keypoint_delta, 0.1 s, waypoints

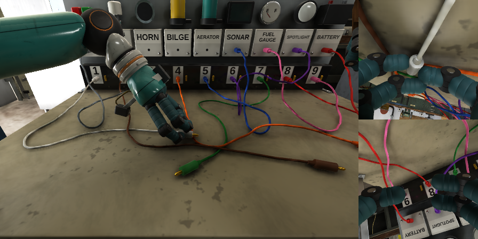R 344 62 310, 0 74 68, -93 -25 27, 25, tips 0 -21 129, 12 21 131, -12 21 131. L 17 180 277, 64 74 -18, 8 16 98, 0, tips 0 9 129, 12 -16 132, -12 1 127. Base. Head 0 29. Camera 191, 0 48 88, 100 0 0

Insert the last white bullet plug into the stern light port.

R500500500496499501504501499t500499501i500501500m500500500 L500468500500500500500500500t500492495i500515493m500500499 B500499500 E499499
